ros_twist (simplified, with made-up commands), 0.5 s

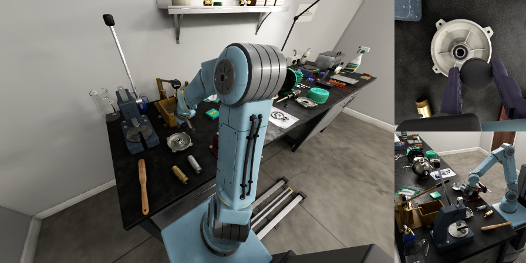R 511 -52 1051, 37 11 -92, 28 -96 0, 35. Camera 10 142 1506, 62 -38 -69, -52 -85 0

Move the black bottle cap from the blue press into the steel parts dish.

twist: {linear: {x: -0.099, y: -0.210, z: 0.003}, angular: {x: 0.00, y: 0.02, z: -0.31}}
gripper: {position: 0.031}
